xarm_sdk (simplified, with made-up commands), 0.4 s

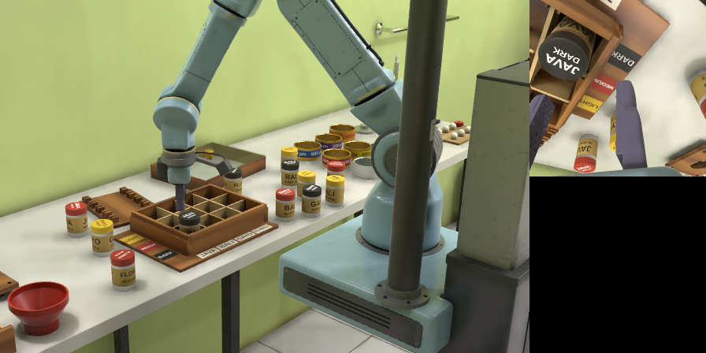R 437 217 882, 0 0 -100, -71 71 0, 55. Base. Camera -591 1124 1453, 62 -70 -35, -74 -67 1
arm.set_servo_cartesian([437.5, 217.4, 881.7, -180.0, -0.1, -135.1])
arm.set_gripper_position(653)
base.move(0.0, 0.0, 0.0)

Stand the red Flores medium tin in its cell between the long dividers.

arm.set_servo_cartesian([418.9, 310.8, 889.6, -180.0, -0.1, -135.0])
